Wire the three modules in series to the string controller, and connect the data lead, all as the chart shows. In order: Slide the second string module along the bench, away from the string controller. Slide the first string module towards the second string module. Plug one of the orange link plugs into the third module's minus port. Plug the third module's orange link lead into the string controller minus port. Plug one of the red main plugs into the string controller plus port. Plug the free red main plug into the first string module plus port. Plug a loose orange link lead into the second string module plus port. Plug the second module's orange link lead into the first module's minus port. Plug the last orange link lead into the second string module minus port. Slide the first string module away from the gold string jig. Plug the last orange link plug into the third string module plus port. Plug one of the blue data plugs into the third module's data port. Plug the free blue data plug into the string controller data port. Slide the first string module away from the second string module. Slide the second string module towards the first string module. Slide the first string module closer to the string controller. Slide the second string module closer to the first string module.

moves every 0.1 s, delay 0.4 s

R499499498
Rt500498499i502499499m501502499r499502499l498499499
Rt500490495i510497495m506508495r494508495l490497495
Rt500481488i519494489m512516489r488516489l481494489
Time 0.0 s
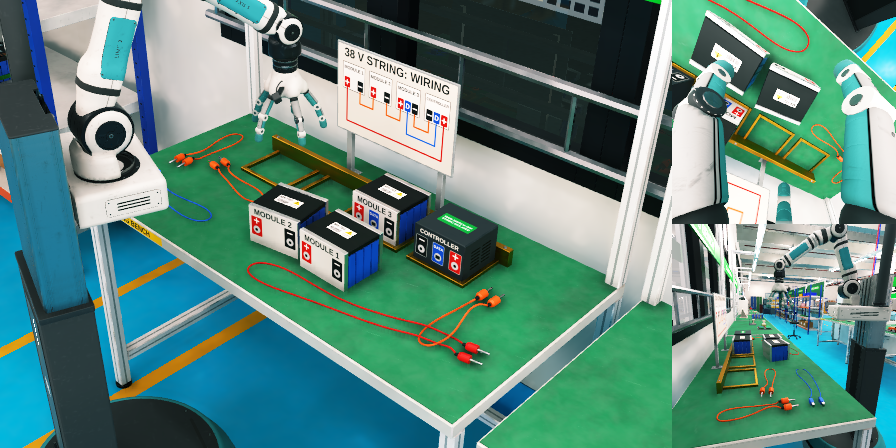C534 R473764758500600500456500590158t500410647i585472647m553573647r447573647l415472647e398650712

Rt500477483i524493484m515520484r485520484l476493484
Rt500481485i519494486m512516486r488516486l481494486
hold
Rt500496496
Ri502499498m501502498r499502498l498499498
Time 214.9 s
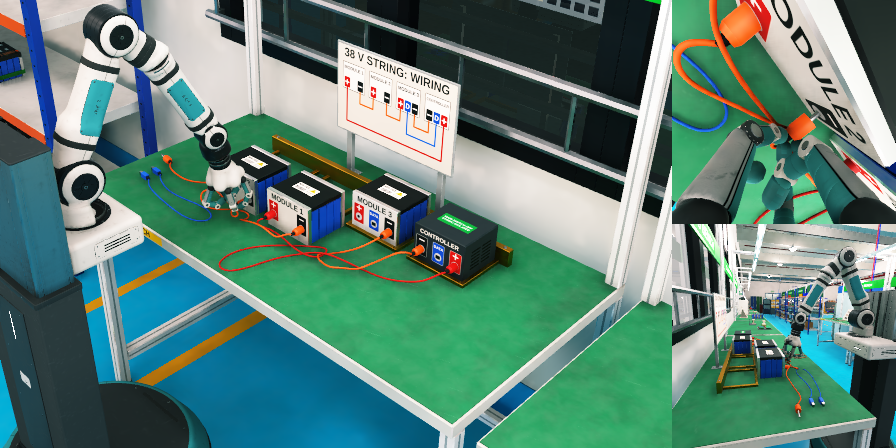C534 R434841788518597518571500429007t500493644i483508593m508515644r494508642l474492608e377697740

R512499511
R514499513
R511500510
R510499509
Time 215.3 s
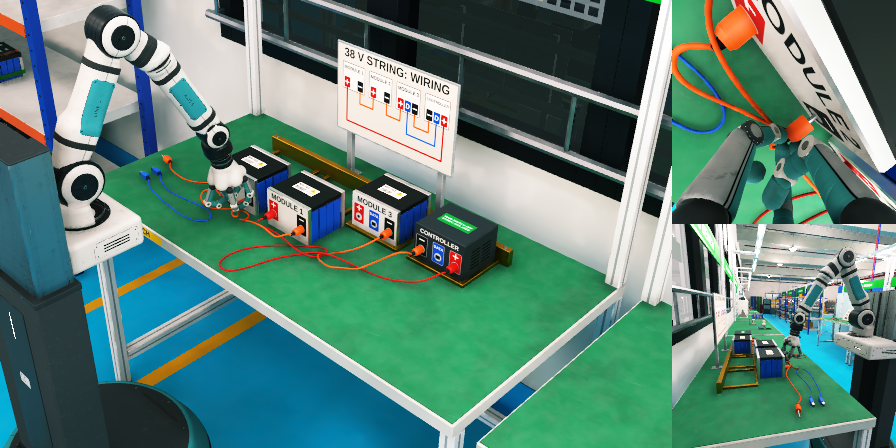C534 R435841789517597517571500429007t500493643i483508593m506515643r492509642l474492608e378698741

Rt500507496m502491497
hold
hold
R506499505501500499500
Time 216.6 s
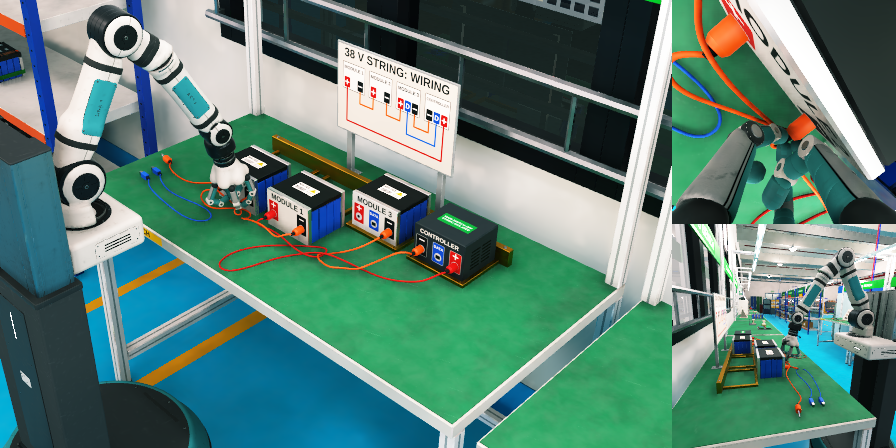C534 R436841791517597517570500429006t500494643i483508593m508515644r494508641l474492608e378698742

Rt500493501
Rt500493501m503503500r497503500
R500499499t500493501m503503500r498503500
Rt500493501m503503500r498503500
Rt500493501m504504502r497505502
Rt500494500r495507504
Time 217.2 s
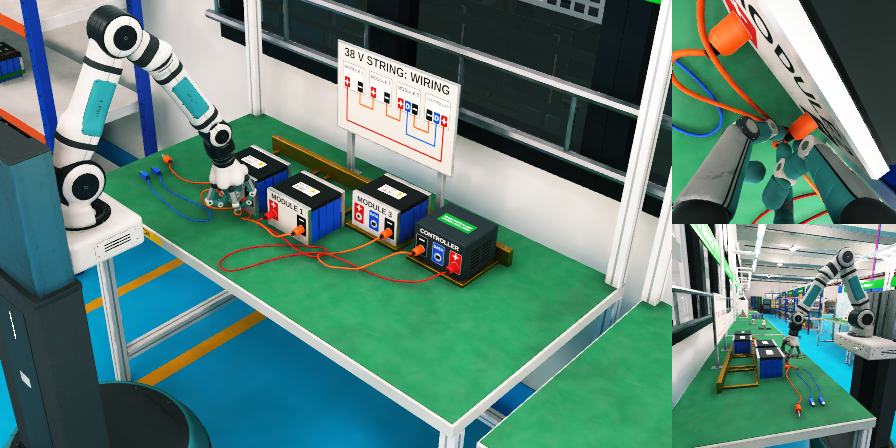C534 R435841790517597516570500429014t500488644i483508593m510517644r493510641l474492608e378698742

Rt500497499m502501502r495507504
hold
Rt500501499m501499501r497503502
hold
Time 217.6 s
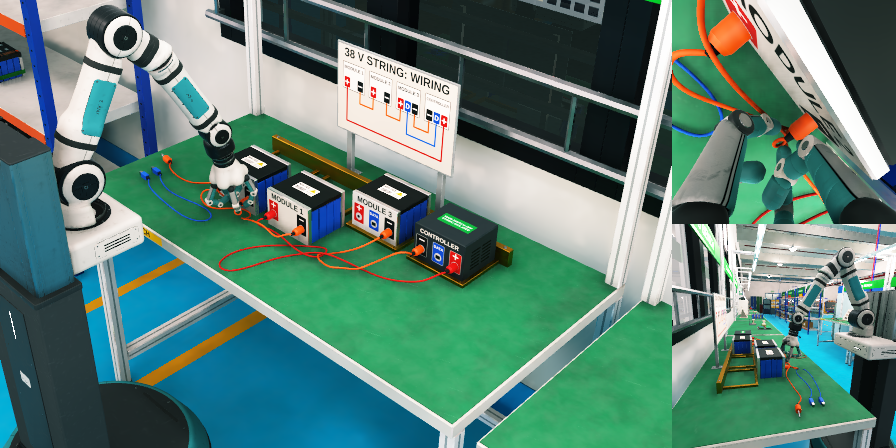C534 R435841790517597516570500429025t500480645i483508593m513521644r490514641l474492608e378698742

hold
R497489496
R493478492
R490465489
R490458489
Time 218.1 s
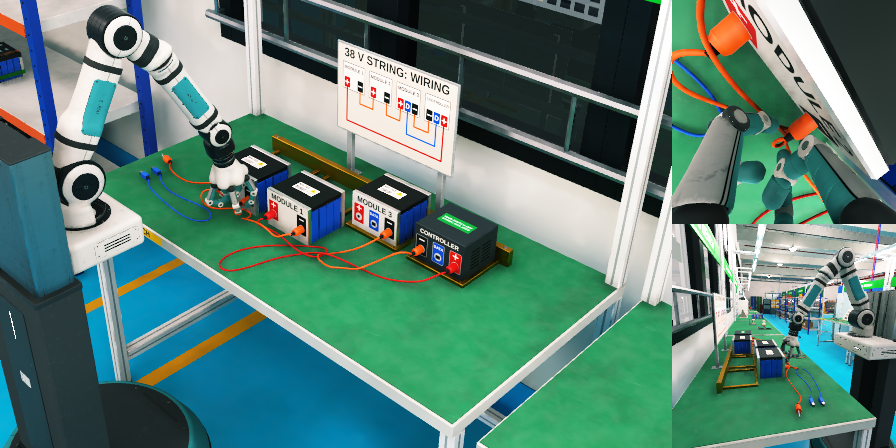C534 R436841791517597516570500429034t500477644i483508593m515522646r485520646l474492608e378698742

R495471493
R499490497
R501500500
hold
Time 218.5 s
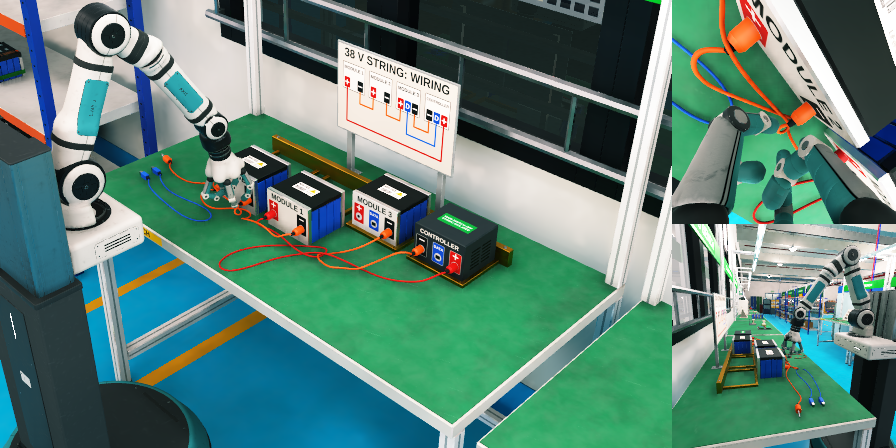C534 R433832788517597517570500429034t500478644i483508593m516521646r484521646l474492608e371694736

hold
R499490498
R499481498
R498476498
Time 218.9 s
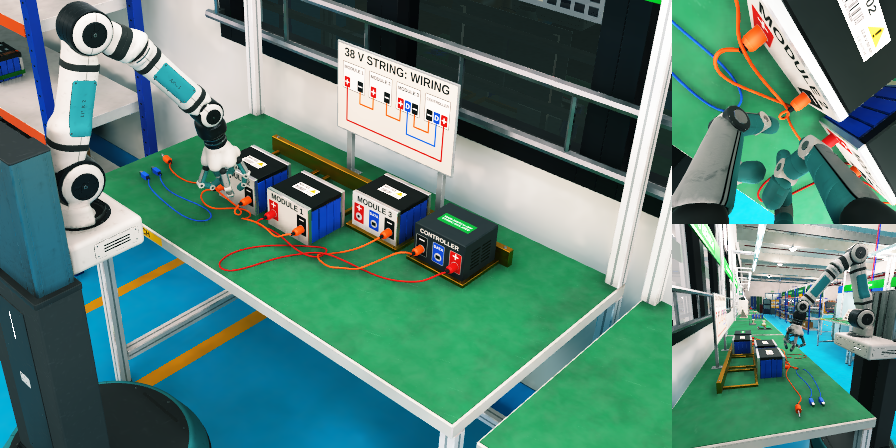C534 R432825786517597517570500429034t500478644i483508593m516521646r484521646l474492608e365692731

R499475498
R500477498
R500482499
R500490499
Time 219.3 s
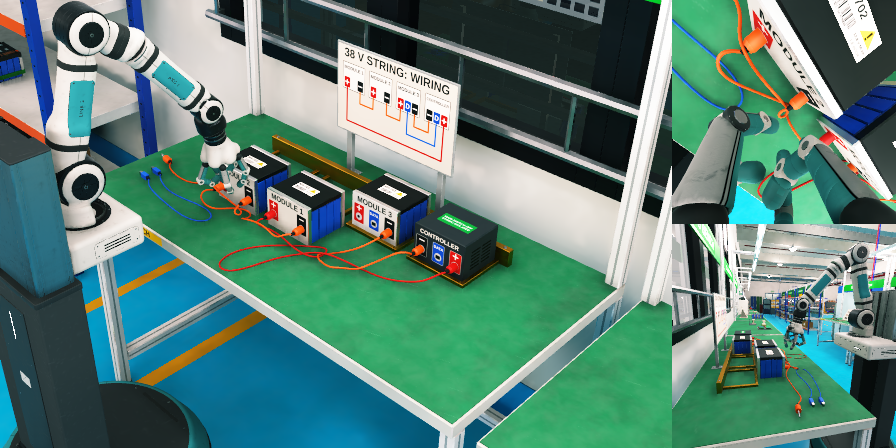C534 R431821786517597517570500429034t500478644i483508593m516521646r484521646l474492608e362691729

hold
hold
hold
hold
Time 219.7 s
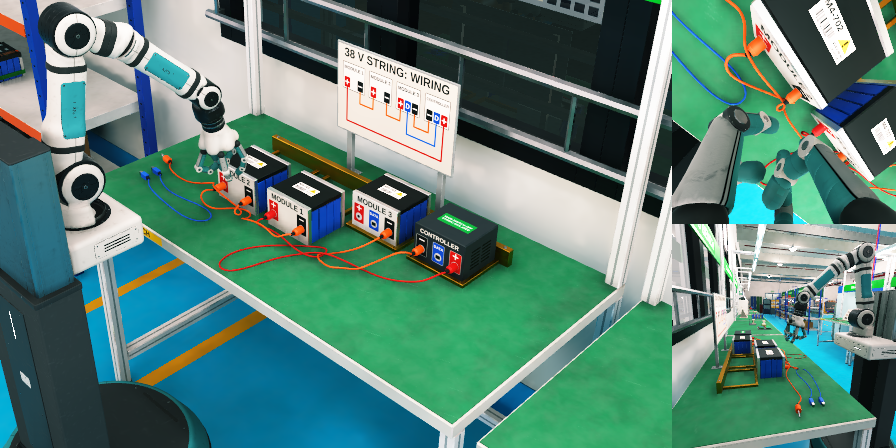C534 R431813786517597517570500429034t500478644i483508593m516521646r484521646l474492608e357690725

hold
R501499500
hold
R500500499
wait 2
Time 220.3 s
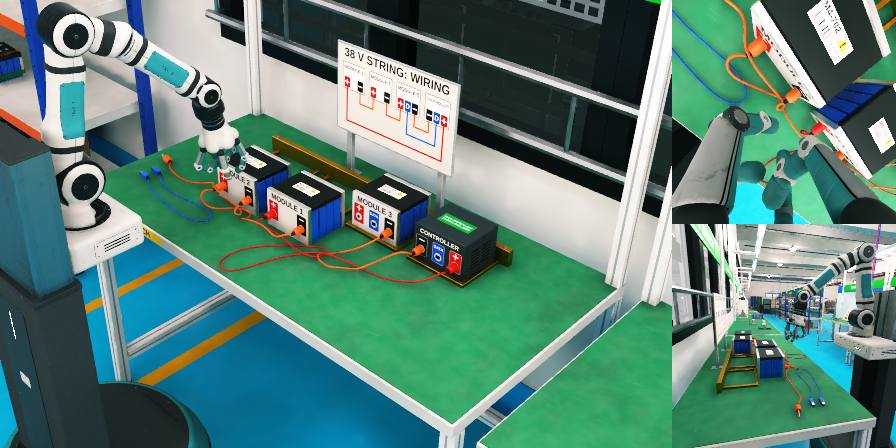C534 R431811786517597516570500429034t500478644i483508593m516521646r484521646l474492608e356690724

Rt500495502i502500507m503504502r497504502l498499504
Rt500471507i522494538m516523506r484523506l484495523
Rt500437502i575475557m536550500r464550500l449483534
Rt500424490i615460536m546564485r453565485l423475519
Rt500436479i610460503m540555476r460556476l428476498
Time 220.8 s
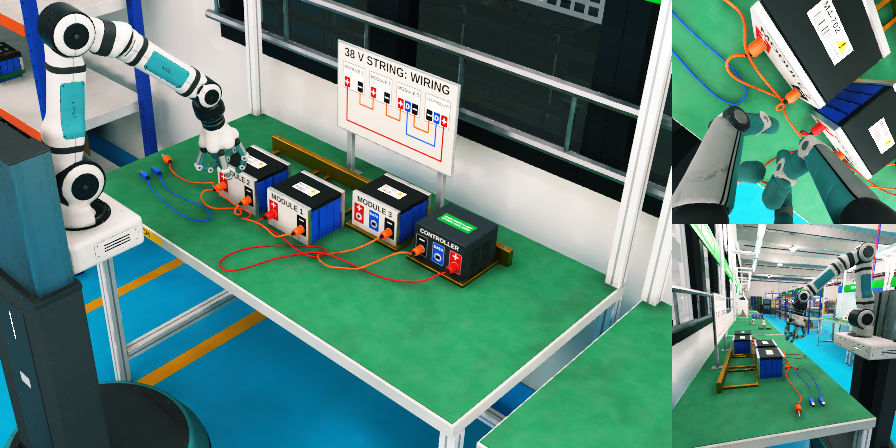C534 R431811786517597516570500429034t500478644i483508593m516521646r484521646l474492608e357690724

Rt500462480i574473479l455485486
Rt500481487i533488480l481494489
hold
hold
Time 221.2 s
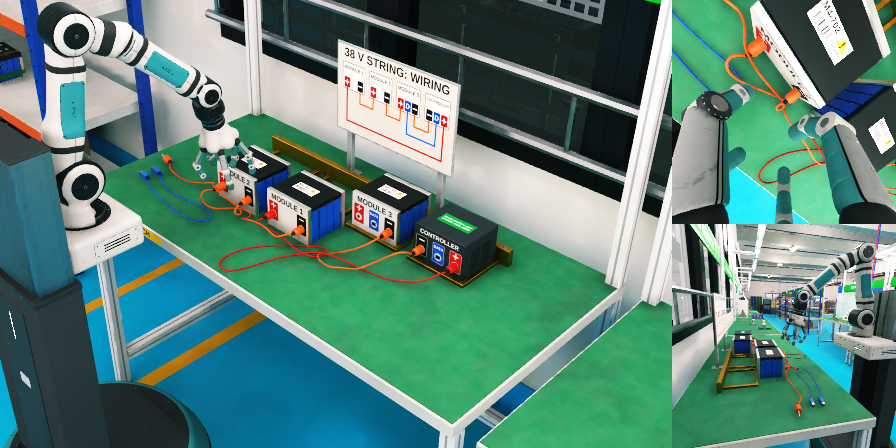C534 R431811786517597516570500429139t500423649i538491650m545563650r455562650l433478643e357690724

hold
R508499499499494500500t500502500i499500501m499499501r501498501l502500501
R517499498498486501500t500505504i494502504m497495504r503495504l506502504
R526500498497479502500t500509507i491503506m494492506r505492506l509503506
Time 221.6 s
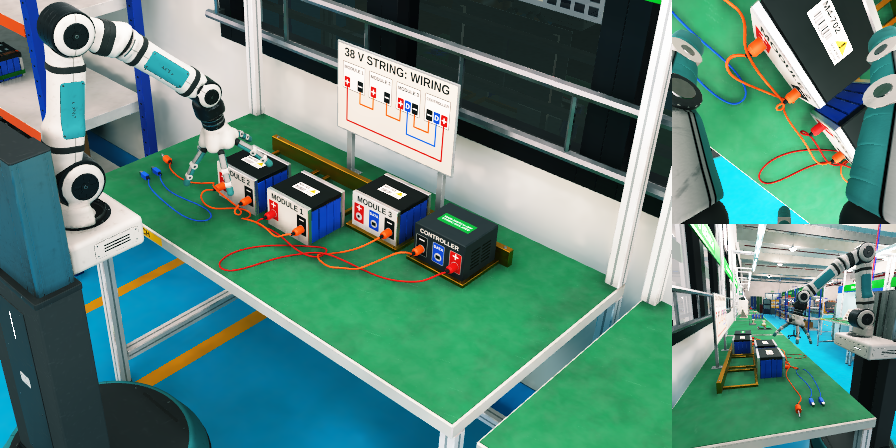C534 R431811786517597516570500429158t500384630i611464630m569595629r431595629l389464629e357690724

R532501498497473502500t500510509i489504508m493490508r506491507l510503507
R536500498496470502500t500511509i489503508m493490508r507491508l511504508
R537500498496469501500t500502501i499500500m500499500r501500500l501500500
R536500498496469501500t500509505i489503505m494492505r506492505l511503505
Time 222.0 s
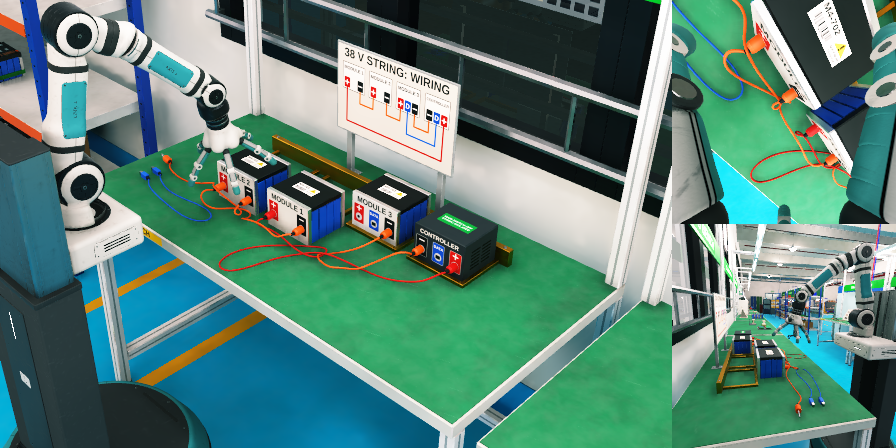C534 R435811786514598516577499436158t500384628i611464630m568594630r433593631l391464631e359691726

R536500498495469500500t500503502i496501503m498498502r502497502l504501502
R536500498495469499500t500503502i494502504m497496503r504494504l505502503
R535500498496470499500t500506503i487504506m493490506r508489506l511504506
R535500498496470499500t500501501i500500501m500500501r500500501l498500500
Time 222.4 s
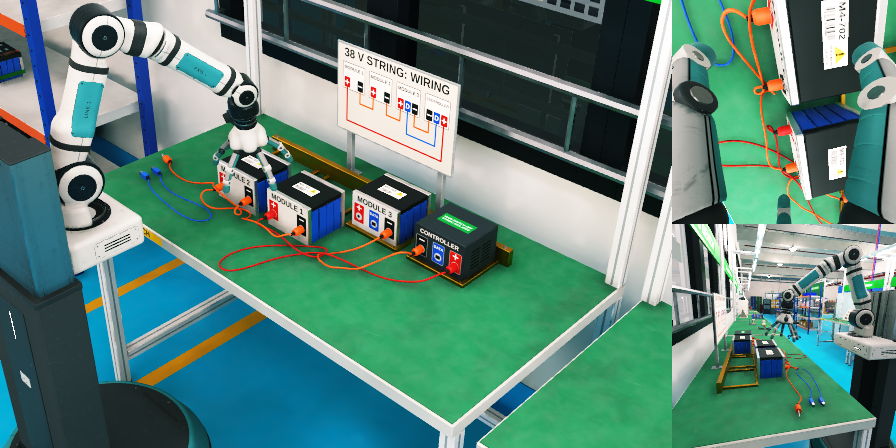C534 R449811785504599515597500475158t500396638i600468638m561584638r439584638l401468638e373694732

R536500498496469498500t500502501i497501502m498498501r501499501l501500500
R534500499496470497500t500499500i505499498m502504498r497504498l496499498
R531499498496473497500t500499499i503499498m502503498r498503498l497499499
R524499498497479498500
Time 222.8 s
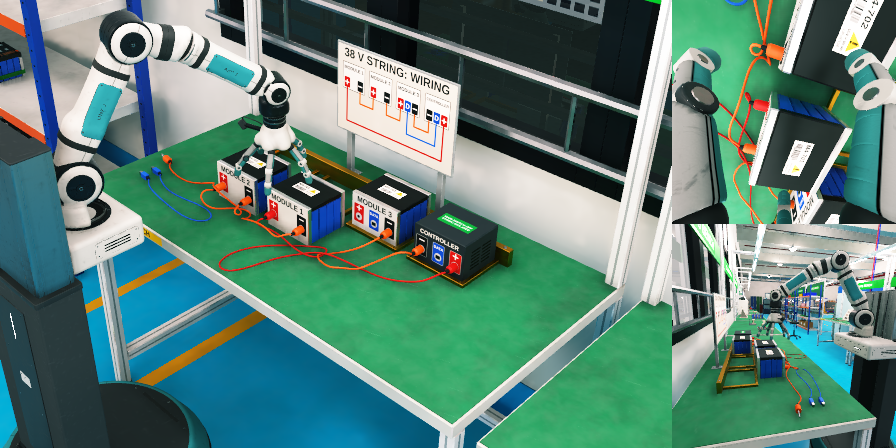C534 R465812785498600509598500521158t500400640i593470642m558579641r443579642l407470641e387700738

R516499499498486498500
R507499499499493499500t500499500
hold
R499500499
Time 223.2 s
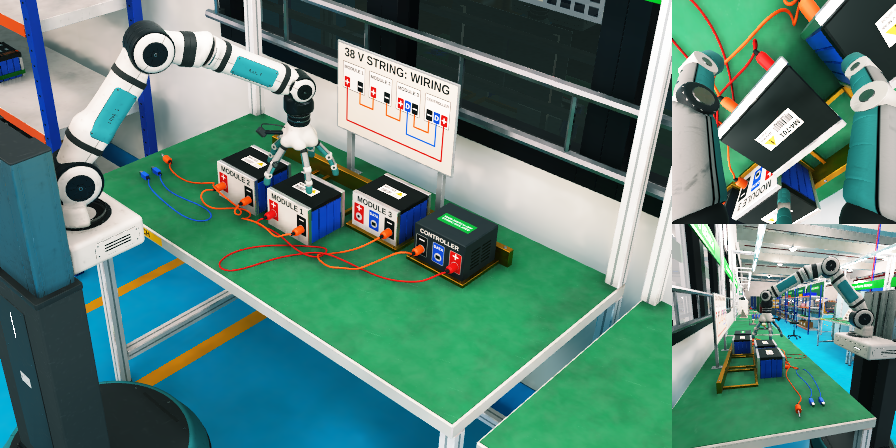C534 R480812784499600502579500561158t500401641i593470642m557579642r443579642l406470641e397708742

hold
hold
hold
hold
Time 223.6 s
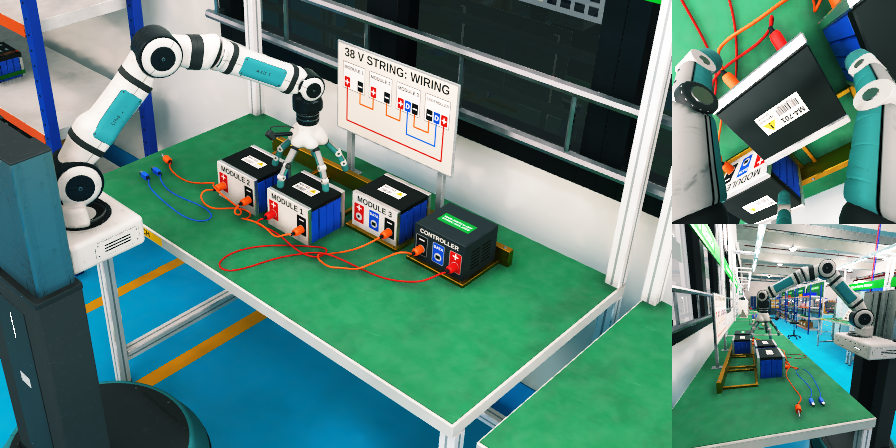C534 R485812784500600500570501571158t500400640i595469641m559581641r442580641l404469641e400710743

R499498500
hold
R499499499
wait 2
R499511499
R499523499
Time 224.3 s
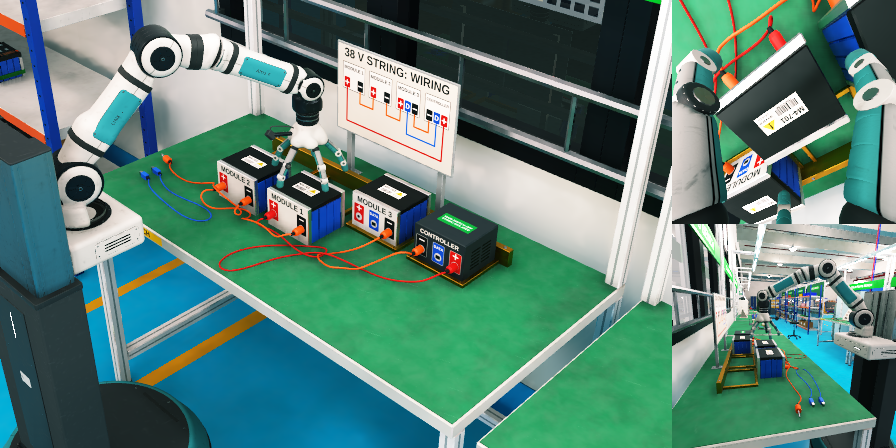C534 R484812784500600500570500571158t500400641i595469641m559581641r442580641l404469641e400710743

R499528500
R500525500501500499500
R499522499
R499518499
R500510499
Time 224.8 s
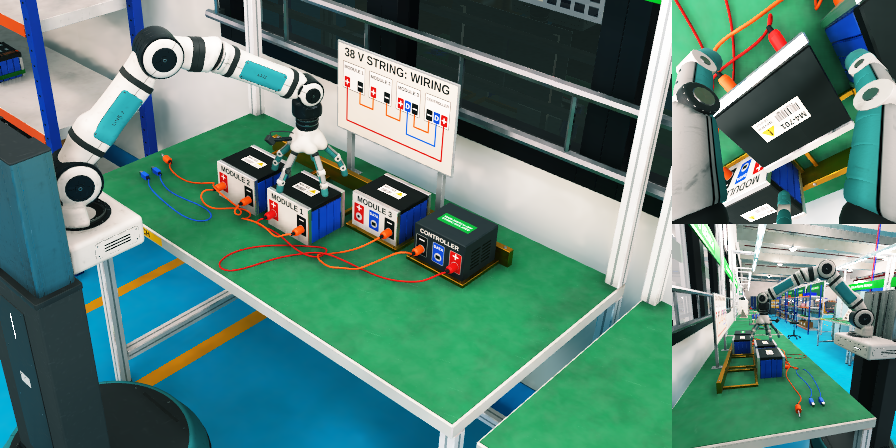C534 R484817783499600500570501571158t500400641i595469641m559581641r442580641l404469641e401711744

R500503499
hold
hold
hold
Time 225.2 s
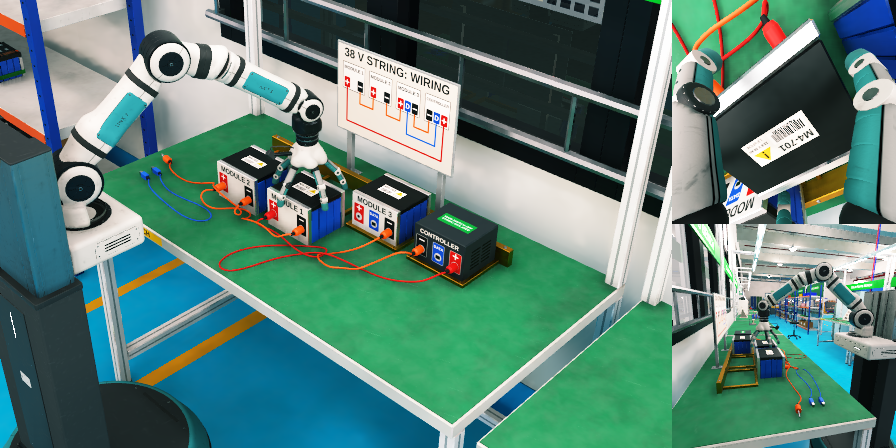C534 R484827784500600500570500571158t500400641i595469641m559581641r442580641l404469641e404714745

hold
Rt500504502i497501502m498497502r501498502l505502503
Rt500506503i495502503m497496503r502496503l507502504
Rt500505503r503496503
Rt500503502i496501503m498496503r504495503l506502503
Ri499500501m498497503r503496503l501500500
Rt500502502i501500500m498496503r503496503l499500500
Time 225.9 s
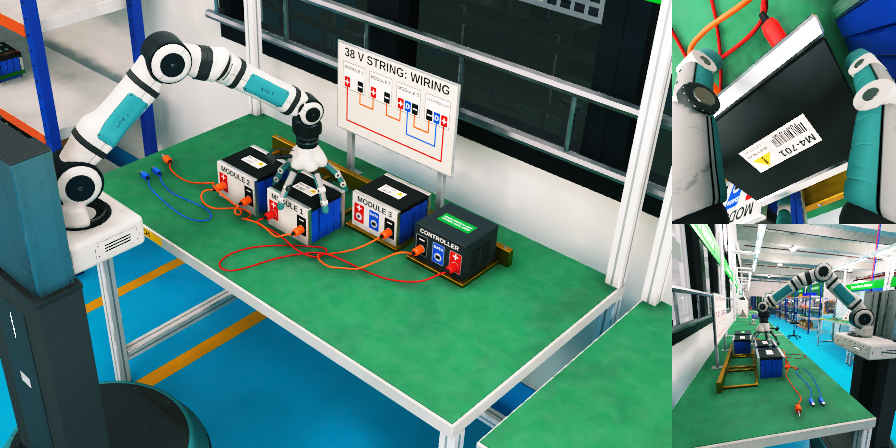C534 R485828784500600500570500571158t500400641i595469641m558581641r442580641l405469641e405715745

Rt500503502m496495502r502497502l499500500
Rt500504502m495494501r503496501
Rt500504501r503496500l501500500
Rt500503501m500500501r503496500
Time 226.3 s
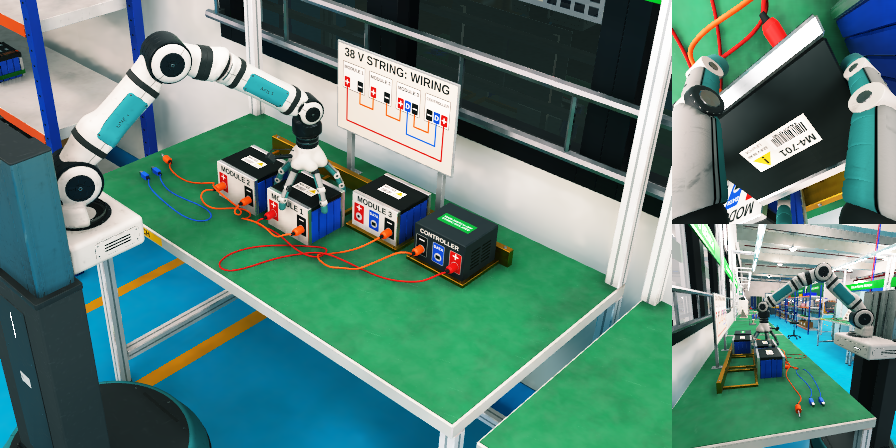C534 R485828784500600500570500571158t500405644i592470643m556576644r445575645l410471644e405715745

Rm501501500r499501500
Rt500501500
Rt500502500
Rt500502500
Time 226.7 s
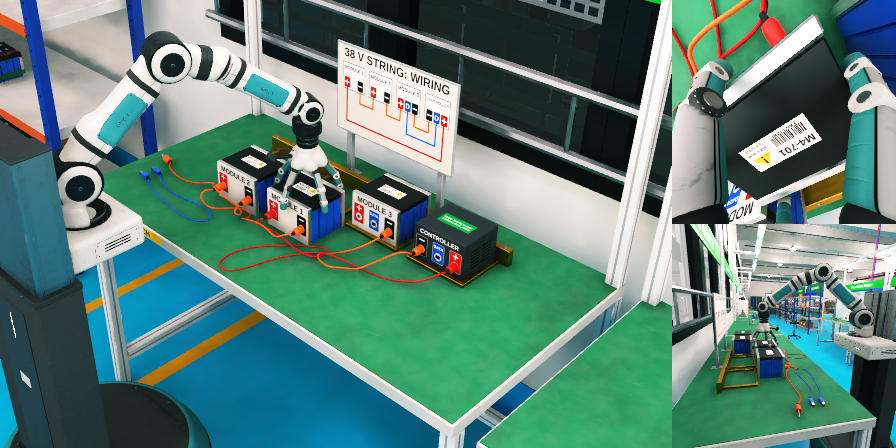C534 R485828784500600500570500571158t500410646i592470643m551571646r449570646l408470643e405715745

Rt500502500
Rt500502500
Rt500504500
hold
Rt500500501i496501502m499498501r501498501
Rt500507503i484505506m491487504r509487504l513504505
Rt500517504i471509508m482475505r518475506l527509508
Rt500525504i463512508m477468504r523468505l536511508
Rt500525504i467510507m481471504r518472504l533510507
Rt500525504m486471504r514473504
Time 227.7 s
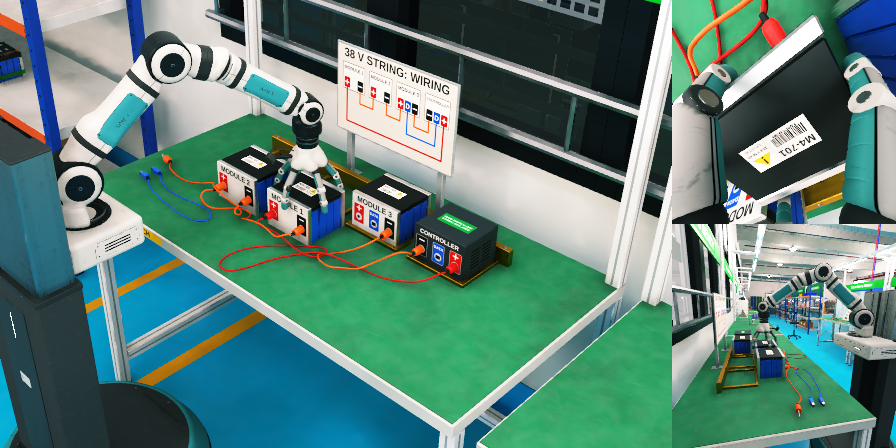C534 R485828784500600500570500571158t500414647i592471643m551571646r448572646l408470643e405715745

Rt500524504i468508507m488471503r511473504
Rm489470503r510472504
hold
Rm490470503r509472504l531508507
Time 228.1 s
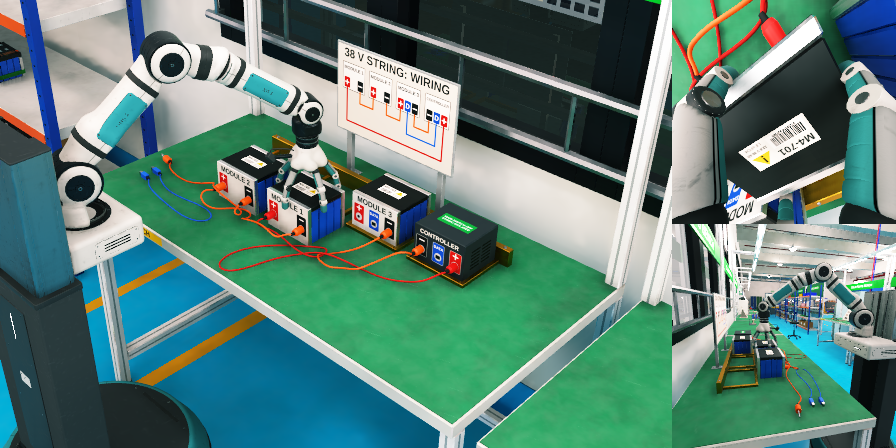C534 R484828784501600501570499571147t500416647i586473645m544567648r456567648l414473645e404714745

R496501497i469508507m491470503r508471504
R489501493
R480501487i468507507m493469503r507470503l532508507
R470501480i466509507m484469503r517470504l532509507
R463502475
R460502474
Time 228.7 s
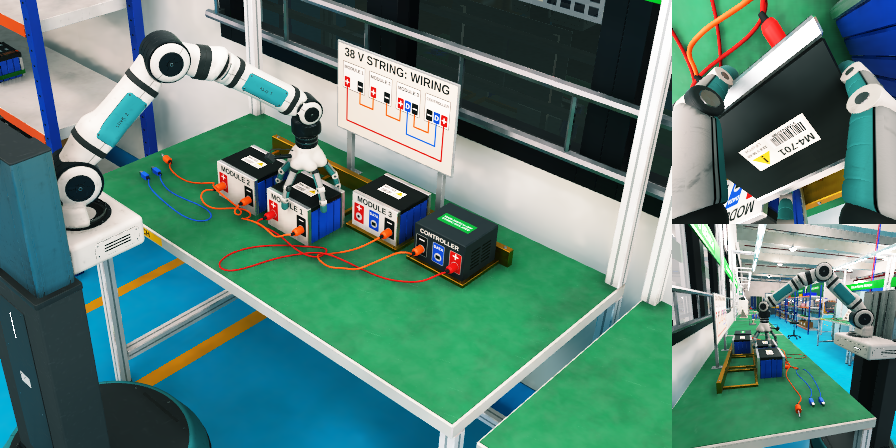C534 R484828783501600501570498571148t500416647i586474645m544567648r455568649l414473645e404714745

R462502476
R465503477
R470503481
R476503485
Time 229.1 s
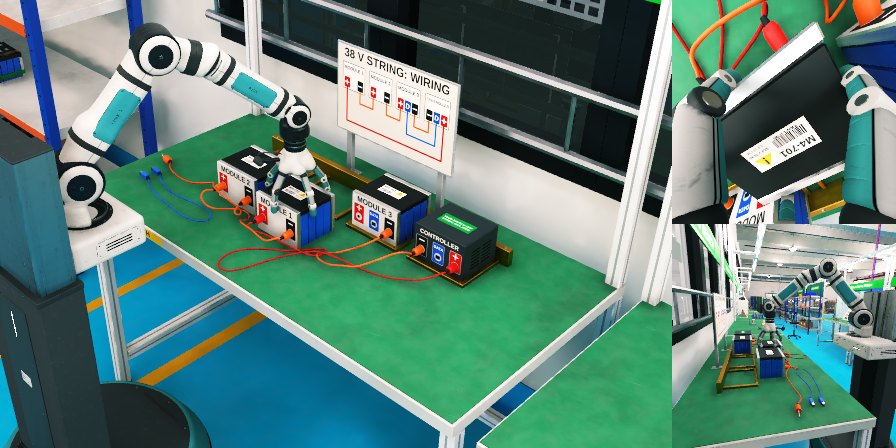C534 R475828777501600501570498571147t500420648i585477646m541571648r457571648l413476645e398708741

R482503489
hold
hold
hold
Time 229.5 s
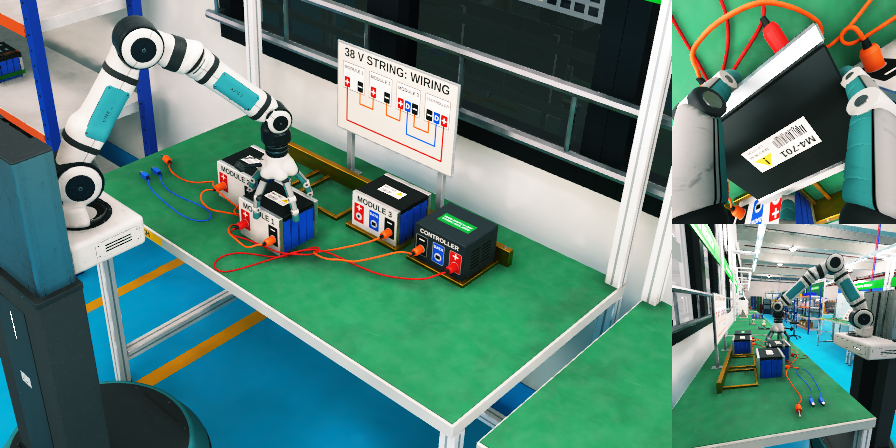C534 R465828771501600502570498571147t500420649i584478646m541571648r457571648l413477645e391702737

hold
hold
R494493497t500518503i472506506m487472504r515474504l528506507
R494482498t500507502i489502504m495489503r505489503l511503504
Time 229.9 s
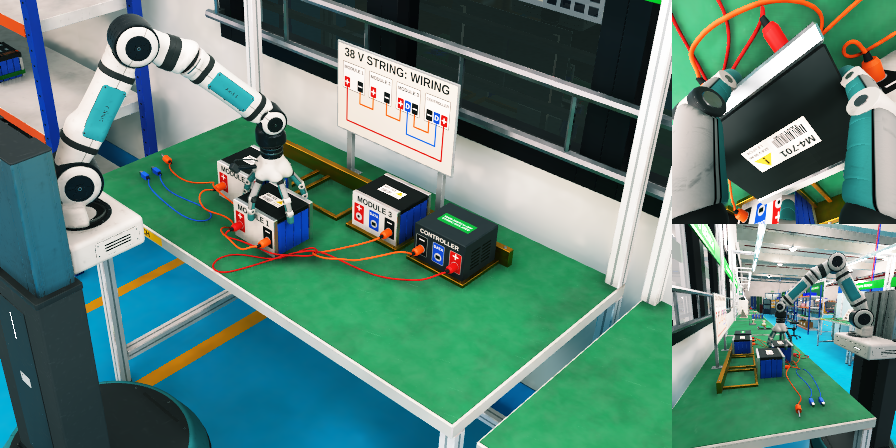C534 R462828769501600501570498571147t500419648i585477646m541570648r457571648l413476645e389701736

R496467498t500499500i500500501m500500501r500500501l500500501
R497456499i501500500m502501500r497501500l500499500
R498462499m503502500r496502500
R500478500t500493499i505497498m508505498r493505498l497497499
R501491500t500489497i507495497m512506497r489506496l496496499
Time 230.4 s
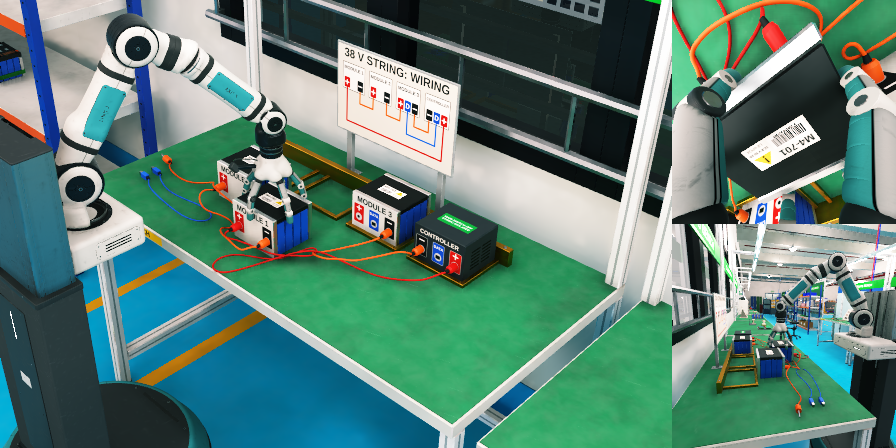C534 R462827769500600501570499571146t500419648i584477646m540570648r458570648l412476645e387701735

R501497500t500486494i509493495m514508494r487508493l494495497
Rt500487493i509494494m512508493r489508492l494495496
R499499499i505496496r493506495
Rm505503497
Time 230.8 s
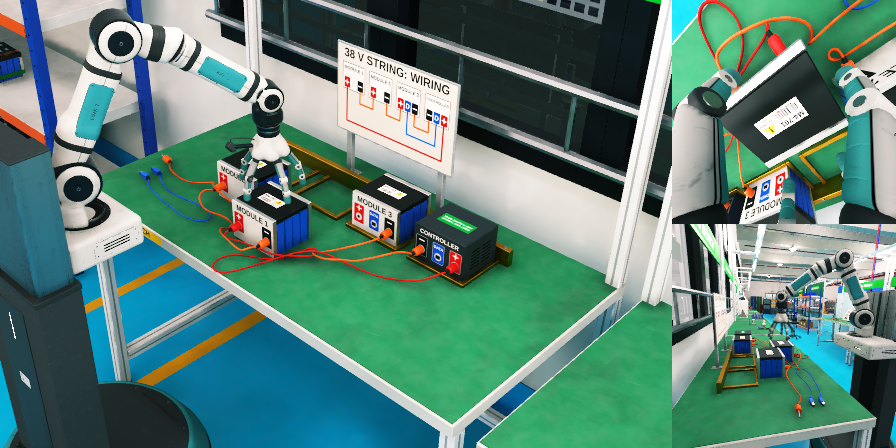C534 R461812769501600501570499571151t500417648i585477647m542571648r456572649l412476645e381697733

Rt500502501i499500500m501500499r499500500l500499500
Rt500521510i494503504m496494504r504494504l507503505
Rt500553516i462515515m477468515r524469515l537515515
Rt500582509i444522515m465452515r537453515l555524515
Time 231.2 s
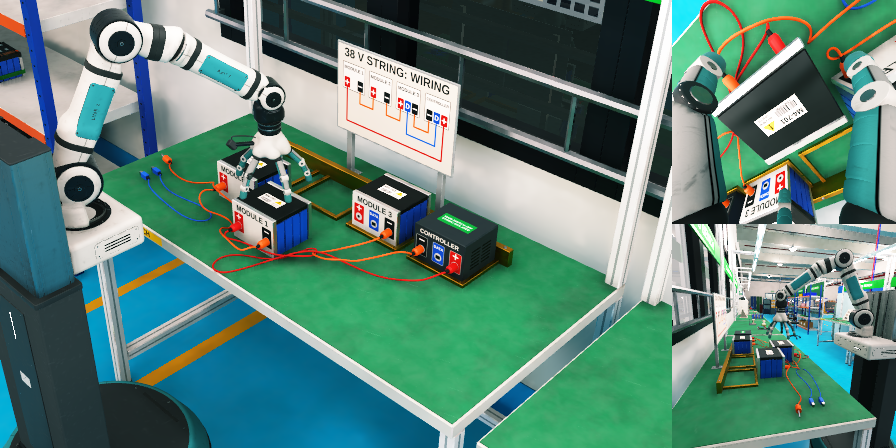C534 R461811769500600500570500571158t500403642i594470642m555579643r444579642l406471642e381697733

Rt500598486i436524509m460445509r543445509l563526509
Rt500578474i458516502m473463502r529462502l543518502
Rt500542479m486481499r515480499
Ri496502500m498497500r503497500l505502499
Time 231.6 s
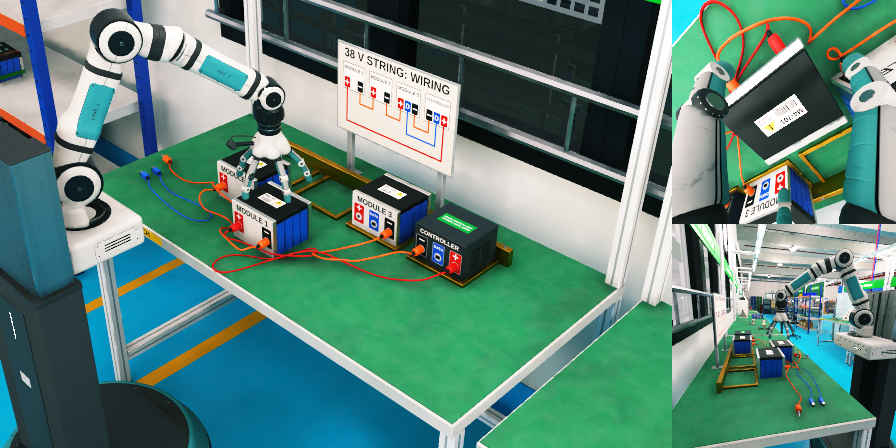C534 R461811769500600500570500571158t500420651i587473645m553574646r446574646l412473646e381697733

Rt500500499i495501496m498498496r501498496l504500496
Rt500490507i493500483m497495483r502495483l506498482
Rt500486509i495498464m497496463r500495463l506496464
Rt500483511i502496460m502502460r496501460l499495461
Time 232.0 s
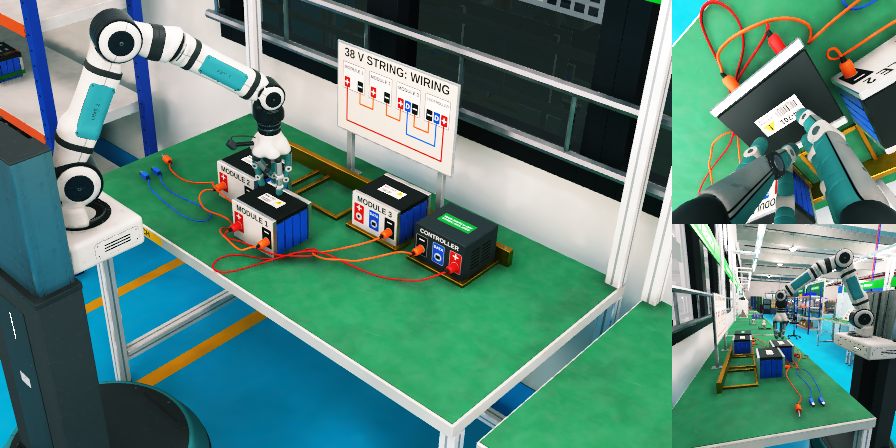C534 R461811769500600500570500571035t500519635i529495656m517524656r485524656l470497656e381697733

Rt500487508i507495469m503506468r496505468l493495470
Rt500491505m501503483r499502483
Rt500495502i504498495m503504497r498504497l496498494
Rt500497501i502499498m502502498r499502498l498499497
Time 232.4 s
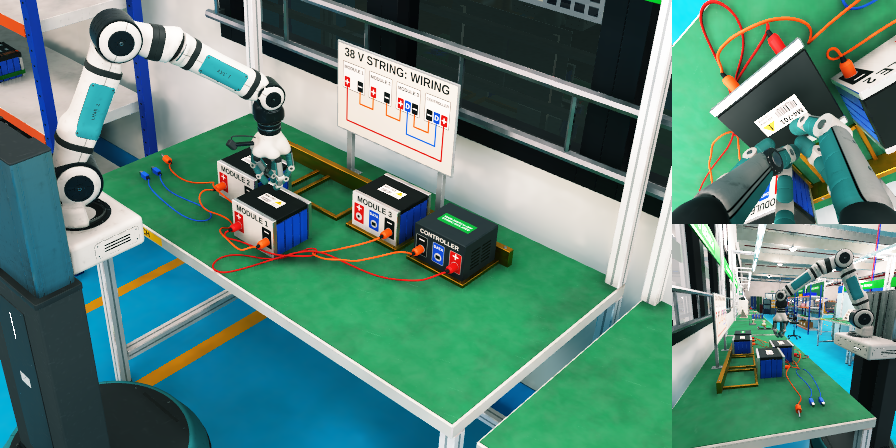C534 R461811769500600500570500571021t500515638i518497640m512516641r488517641l482497640e381697733

Rt500490504m497496502r503496502
Rt500490503m497496502r503496502
Rt500490503r502497502
Rt500490503m500499503r500500503
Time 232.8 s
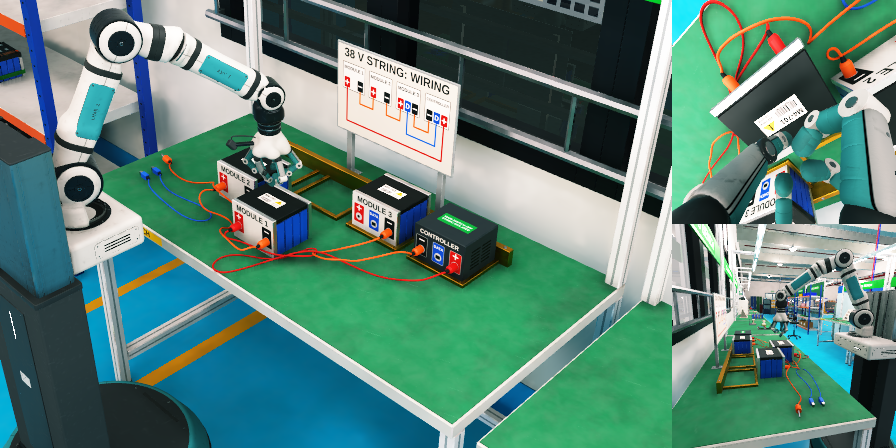C534 R461811769500600500570500571018t500501646i525492609m514520610r485520610l475492610e381697733

Rt500490502m501501504r499501504
Rt500490502
Rt500490502m501501504r499501504
Rt500490501m500501504r499501504
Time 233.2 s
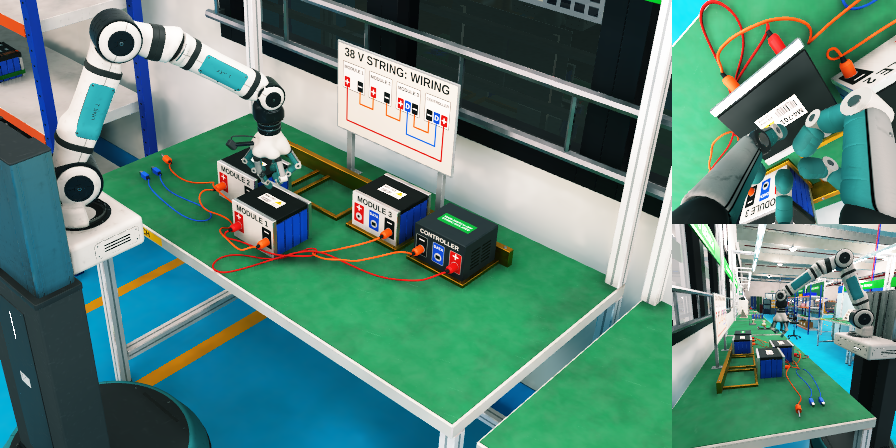C534 R461811769500600500570500571019t500491649i525491608m513518612r487518612l474492608e381697733

Rt500490501m500501504
Rt500490501m501501504r499501504
Rt500490500m501501504r499501504
Rt500490500m501501504
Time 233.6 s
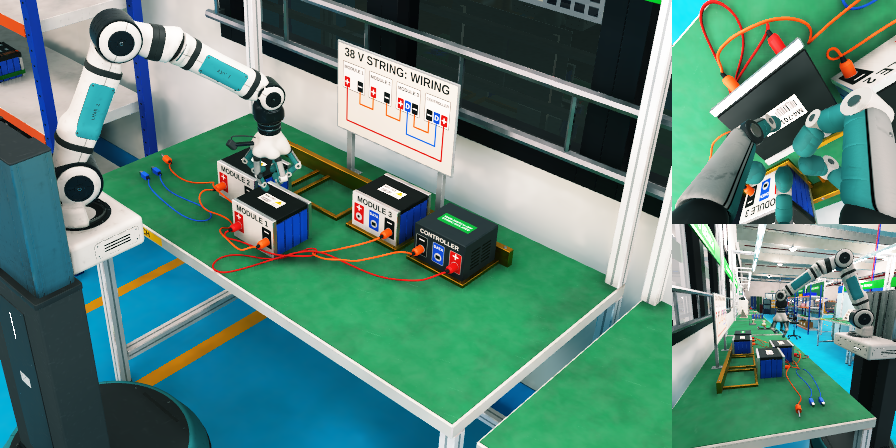C534 R461811769500600500570500571029t500479652i525491608m514519616r486519616l474492608e381697733

Rt500490500m501501504r499501504
R497500502t500490499m501502504r499502503
R488502511500501500500t500490499m501502504r499502503
R478504522499502500500t500491499m501502503r499502503
